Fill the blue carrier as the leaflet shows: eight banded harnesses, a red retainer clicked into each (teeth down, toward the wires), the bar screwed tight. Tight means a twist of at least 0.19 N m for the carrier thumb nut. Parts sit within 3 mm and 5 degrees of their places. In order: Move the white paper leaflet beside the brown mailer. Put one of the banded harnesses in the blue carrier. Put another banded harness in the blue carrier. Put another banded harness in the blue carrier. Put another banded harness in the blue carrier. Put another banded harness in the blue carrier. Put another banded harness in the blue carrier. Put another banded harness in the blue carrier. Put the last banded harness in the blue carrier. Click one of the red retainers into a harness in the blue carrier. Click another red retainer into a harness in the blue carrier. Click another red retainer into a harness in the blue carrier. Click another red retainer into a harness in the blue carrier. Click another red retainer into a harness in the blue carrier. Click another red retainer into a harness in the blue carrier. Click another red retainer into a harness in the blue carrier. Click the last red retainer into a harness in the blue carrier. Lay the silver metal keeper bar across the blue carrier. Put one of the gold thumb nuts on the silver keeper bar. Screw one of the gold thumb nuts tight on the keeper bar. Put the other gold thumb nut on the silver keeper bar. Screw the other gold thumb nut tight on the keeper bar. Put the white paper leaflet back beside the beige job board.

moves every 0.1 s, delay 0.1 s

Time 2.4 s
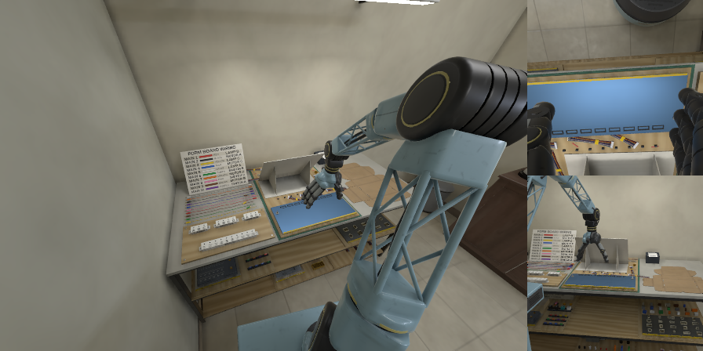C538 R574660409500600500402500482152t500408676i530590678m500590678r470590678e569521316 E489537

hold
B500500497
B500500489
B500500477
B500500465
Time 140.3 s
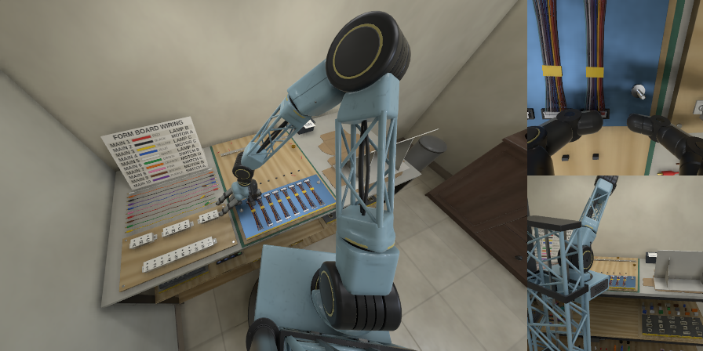C554 R473700353491600497408491463027t500474658i530625657m500524660r470624657e546536340 E507554

R500505499
R501506500
R501507500
R500509500
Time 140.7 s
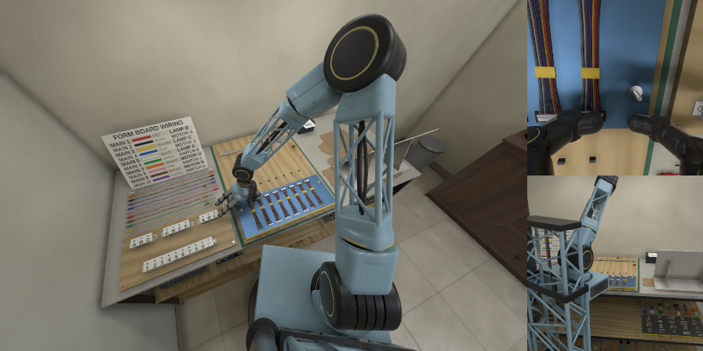C554 R473701352491599496407490464026t500474657i530625657m500524660r470624657e545537341 E507554

R500509499t500498503
R500509499
R499508499t500497505
Rt500496506
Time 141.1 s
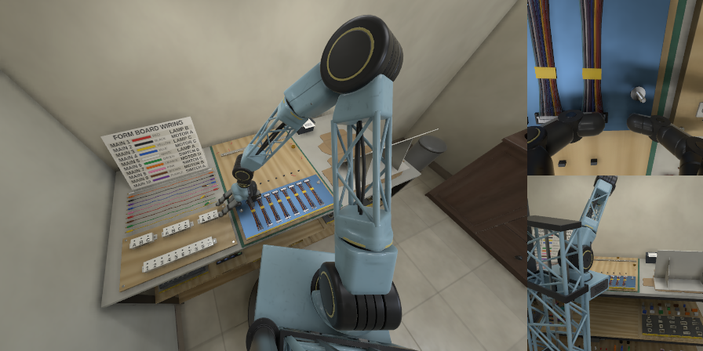C554 R473702353491600497407491464025t500476654i530625657m500524660r470624657e543537341 E507554

Rt500495507
hold
R499507499t500494508
R499503499t500494508
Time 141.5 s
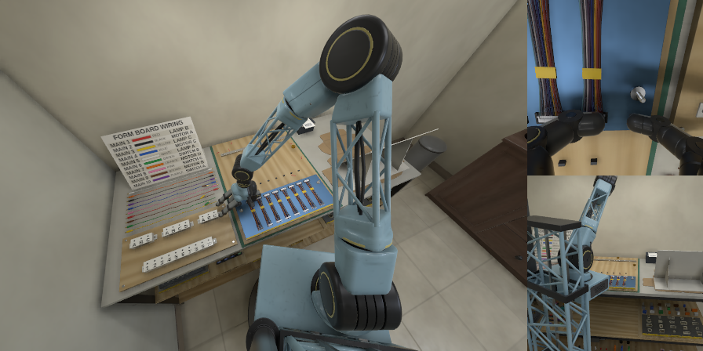C554 R473702353492600497407491464025t500476655i530625657m500524660r470624657e543537341 E507554

R499498499t500493508
R500495499t500493507
R502492501t500494506
R509490508t500496503
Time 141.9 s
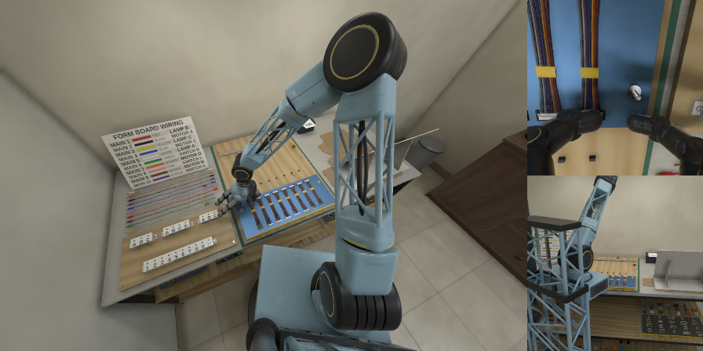C554 R473700352491600497407491464029t500472661i530625657m500524660r470624657e544536340 E507554

R517490517t500500499
R529494528t500503495
R538499536t500504495
R542502541e544512510
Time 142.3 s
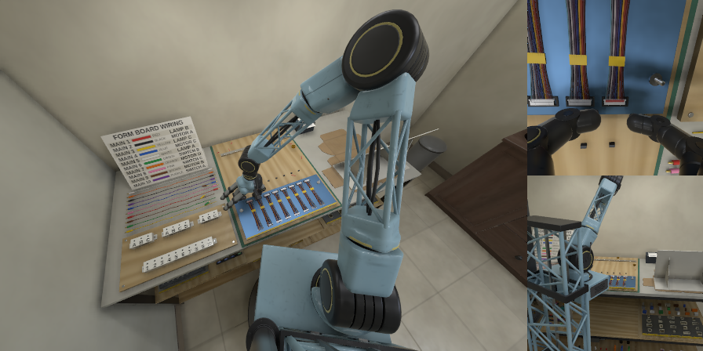C554 R481697360491599496407490464029t500471660i530625657m500524660r470624657e553536340 E507554

R543503543
R544504544500502500500
R544503543501505500500
R544503543501516499500
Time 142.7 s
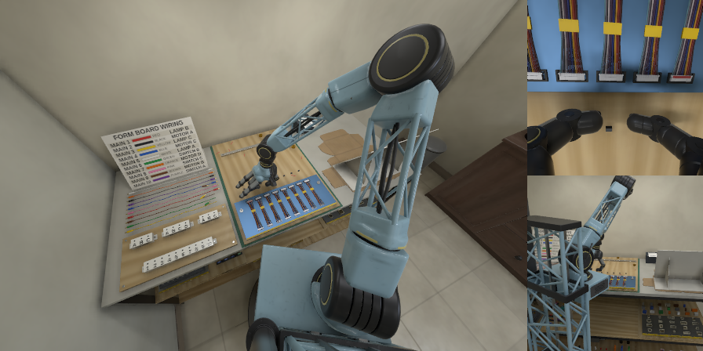C554 R498698377490599496407489465028t500473658i530625657m500524660r470624657e571541343 E507554

R544503542501527498500
R543503542500535498500
R543502542500538498500
R543502543500541497500e499501501
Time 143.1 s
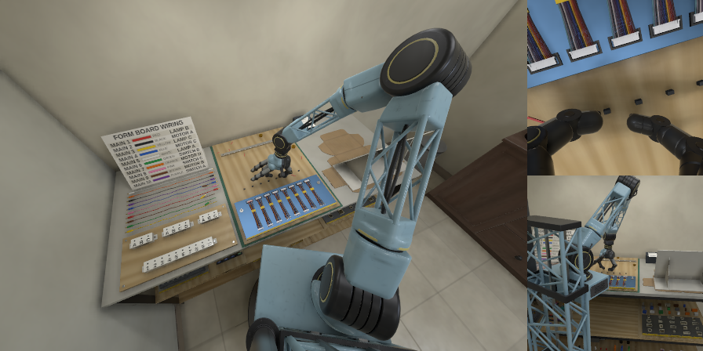C554 R516699394491600499400491502028t500473658i530625657m500524660r470624657e578543342 E507554

R543503543500543497500
R542503543500544497500
R543503542499545498500
R543502543499544498500
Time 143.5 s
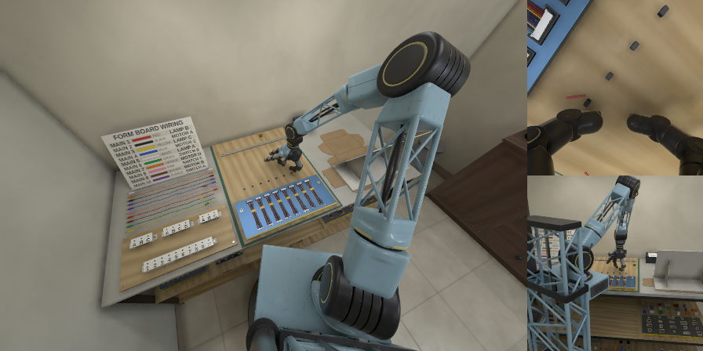C554 R534700411495600503419495558028t500473658i530625657m500524660r470624657e577544344 E507554

R543503543499543498500
R540503540499541498500
R535504536499539498500
R526506526499536499500
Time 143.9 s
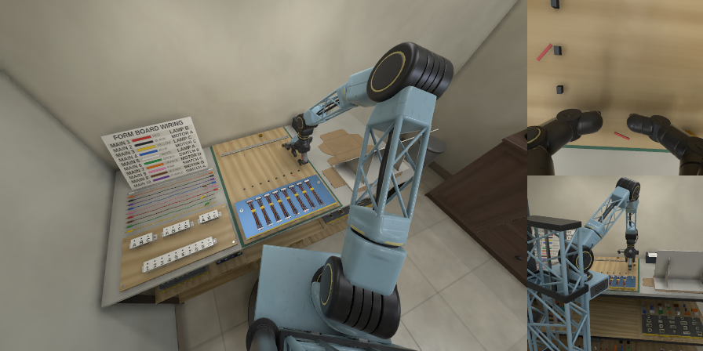C554 R551702428499600502466498594028t500473658i530625657m500524660r470624657e576549348 E507554

R515507516499531499500e493511510
R506506506499519500500e495506506
R502502503500508499500e497502502
hold
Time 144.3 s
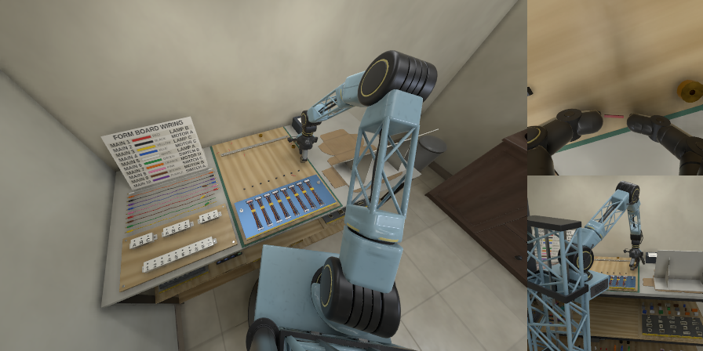C554 R557704434500600500502500600028t500473658i530625657m500524660r470624657e574553352 E507554

hold
hold
R501502499
R502504499
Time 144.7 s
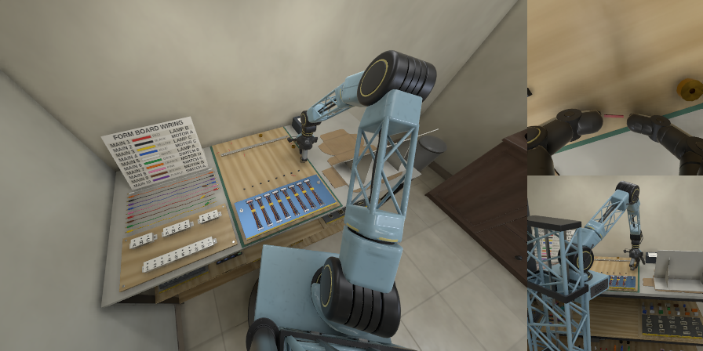C554 R557704434500600500503500600028t500473658i530625657m500524660r470624657e573553353 E507554

R502506500
R501505500
R500503500
hold
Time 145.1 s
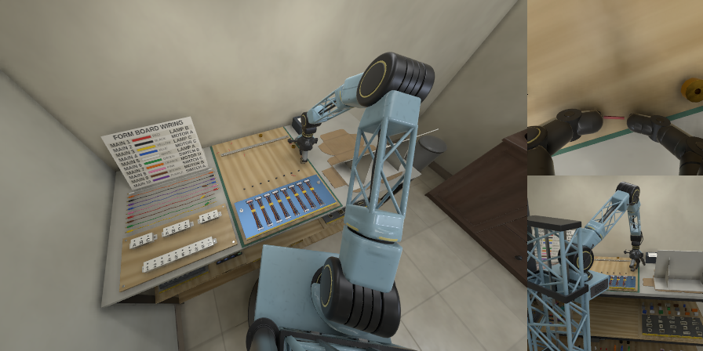C554 R557706434500600500503500600027t500474658i530625657m500524660r470624657e574554353 E507554

hold
Rt500502500m500497500
Rt500504500m500495500
hold
Rt500504500m500496500
Rt500503500
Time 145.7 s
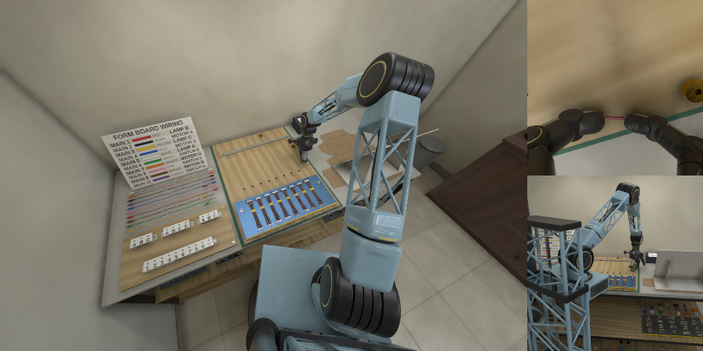C554 R557706434501600500503500600021t500476658i530625657m500520660r470624657e574554353 E507554

Rt500499500
Ri500496503m500498499r500497503
Rt500500499i500495504m500497499r500496504
Ri500494505r500495505
Ri500495504r500494505
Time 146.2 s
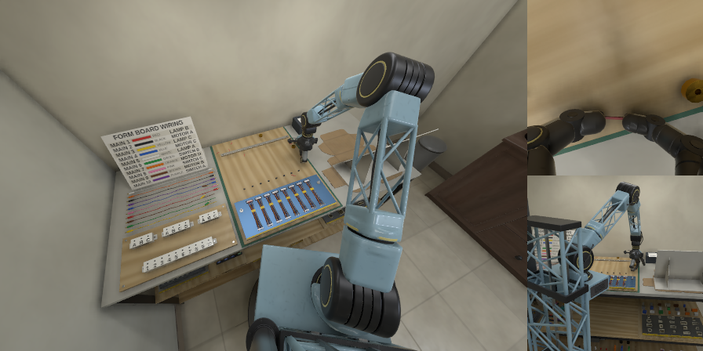C554 R557706434501600500503500600019t500477658i530621660m500518660r470622659e574554353 E507554

Rt500501500r500498502
hold
R501500500r500500499
R501498500i500497502r500500499
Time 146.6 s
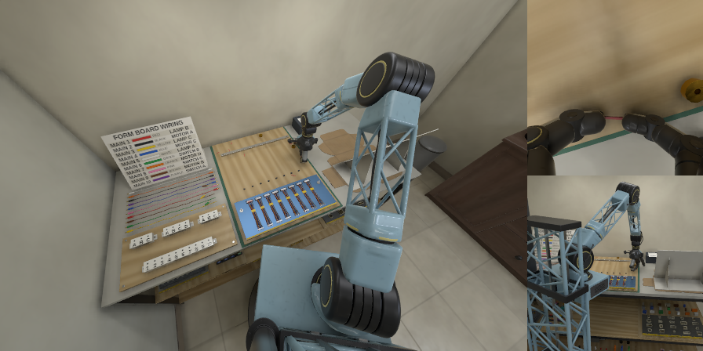C554 R557706434500600501503499600018t500477658i530618662m500518660r470619662e574554353 E507554

R500494500r500499500
R500490499r500498502
R500485497500505500500
R500479494500513501500
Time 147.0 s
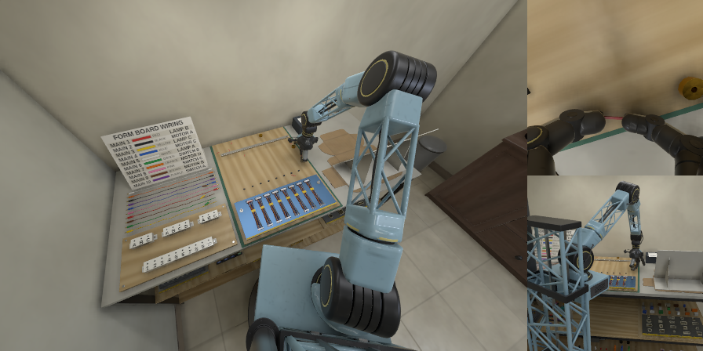C554 R557704434501600500502500600018t500476658i530616664m500518660r470618663e574553352 E507554

R500478482500521500500
R501484465500526500500
R501492450500529500500
R502497444500530500500
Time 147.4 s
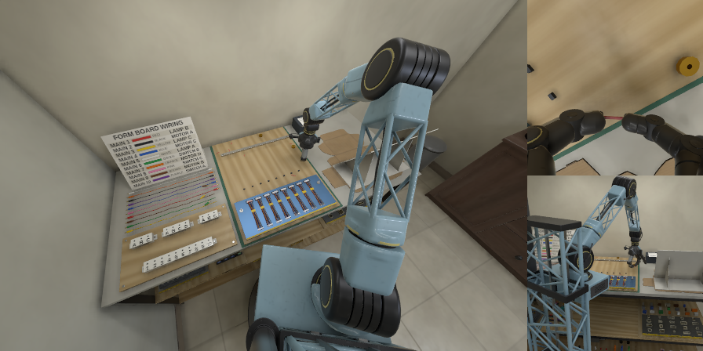C554 R557697426500600501528499596018t500476658i530616664m500518660r470616664e570544346 E507554

R502499443500531500500
R501499443499531500500
R501499445499531500500
R502499450499530500500
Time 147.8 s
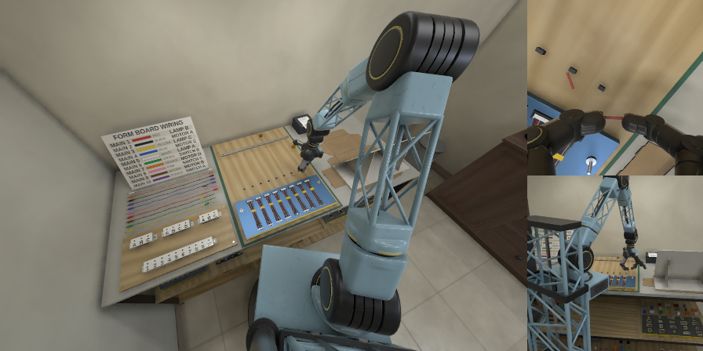C554 R558696404501600502566498575018t500476658i530616664m500518660r470616665e563532335 E507554

R501502460499527500500
R501504474499525500500
R500504487499518500500
R500502495499509499500
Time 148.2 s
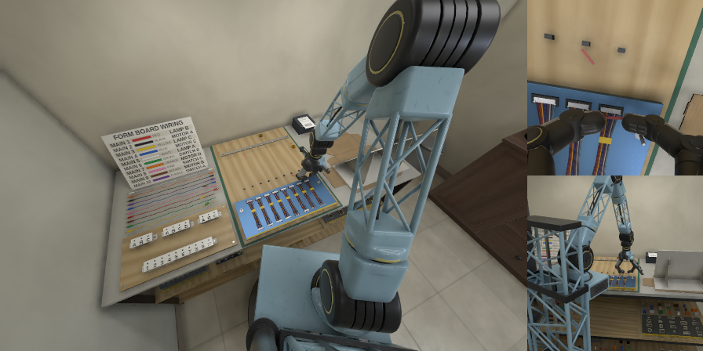C554 R558696388501600501590499544018t500476658i530616664m500518660r470616665e557526329 E507554

hold
R500500500500500500500
hold
hold
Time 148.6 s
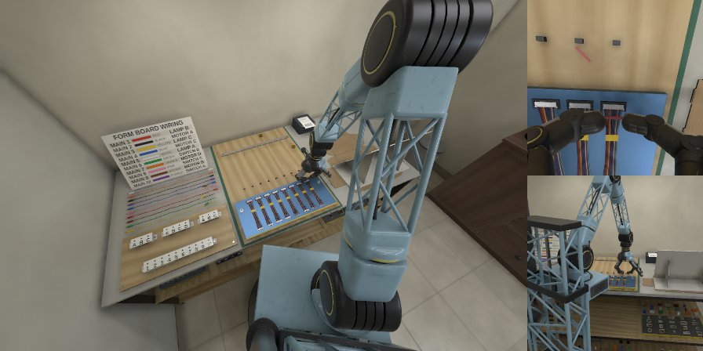C554 R559696386502600500593498537018t500476658i530616664m500518660r470616665e555526328 E507554

R499505500
R499510500
R500513500
R500511501
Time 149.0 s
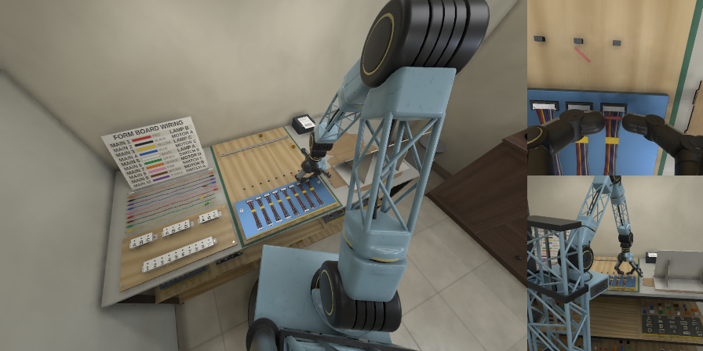C554 R558698386501600501593498537018t500476658i530616664m500518660r470616665e555527330 E507554

hold
R500502500
hold
hold
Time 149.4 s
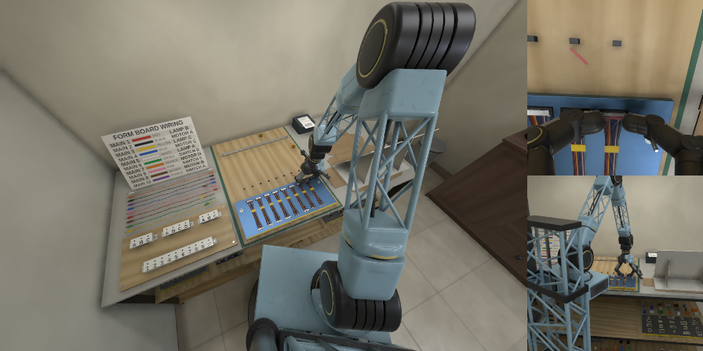C554 R558701386501600500593499537018t500476658i530616664m500518660r470616665e555529332 E507554

hold
hold
R500500499
hold
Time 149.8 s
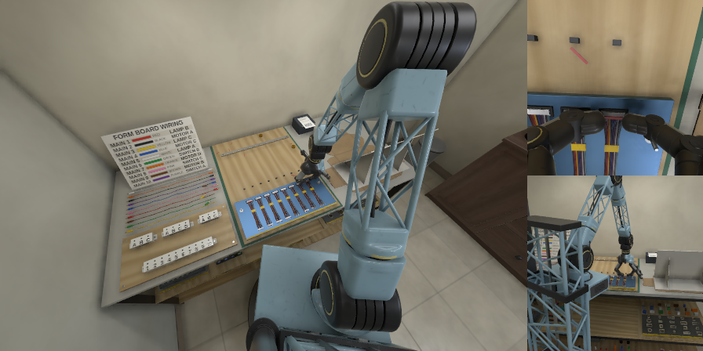C554 R558701386501600501593498537018t500476658i530616664m500518660r470616665e555529332 E507554

hold
R500500499
R500500498
hold
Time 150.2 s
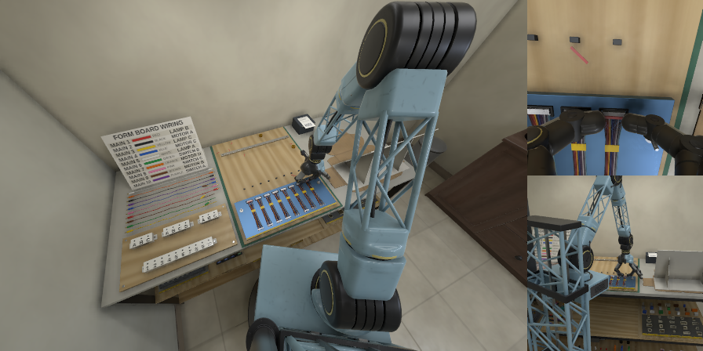C554 R558701386501600501593498537018t500476658i530616664m500518660r470616665e555529332 E507554

hold
hold
Rm500499500
Rt500500501m500499500
Rt500499500m500501500
